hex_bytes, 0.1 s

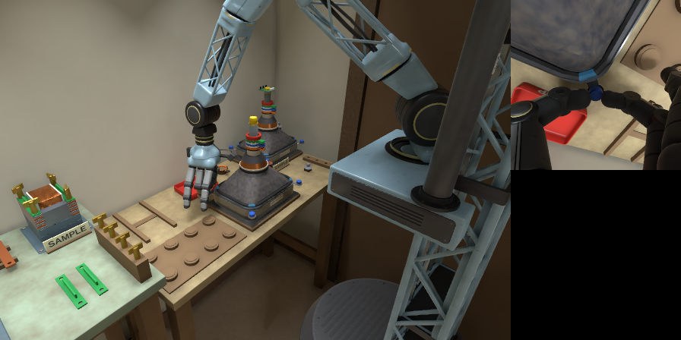R -172 592 937, -2 100 -6, -28 -7 -96, 12, tips 0 -19 156, 30 95 176, 0 17 158, -30 95 176. Camera 646, 0 48 88, 100 1 0

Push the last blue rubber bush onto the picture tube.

7FF8047BD800800800FFF8007F980C800800800800800800800800800
